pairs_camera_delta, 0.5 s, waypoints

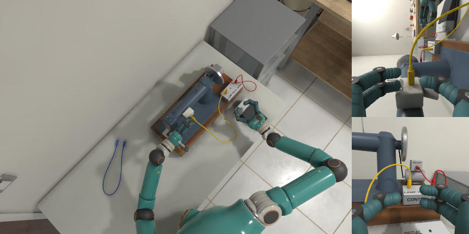R 325 -61 1431, -62 -73 28, 77 -63 4, 27, tips 0 -23 129, 12 22 130, -12 22 130. L 76 18 1326, 69 -69 23, -4 29 96, 27, tips 0 23 129, 12 -22 130, -12 -22 131. Base. Camera 2295, -6 -31 -95

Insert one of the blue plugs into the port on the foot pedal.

R: position x=+0 y=+0 z=-8 rotation rx=-0.4 ry=-1.2 rz=+0.4 grip=+1 thumb thumb_x=+0 thumb_y=+0 thumb_z=+0 index index_x=+0 index_y=+1 index_z=+0 middle middle_x=+0 middle_y=+1 middle_z=+0 | L: position x=-69 y=+61 z=-39 rotation rx=-0.5 ry=-0.8 rz=+0.8 grip=-1 thumb thumb_x=+0 thumb_y=+0 thumb_z=+0 index index_x=+0 index_y=+0 index_z=+0 middle middle_x=+0 middle_y=-1 middle_z=+0 | base forward=+0 left=+0 turn_left=+0.0
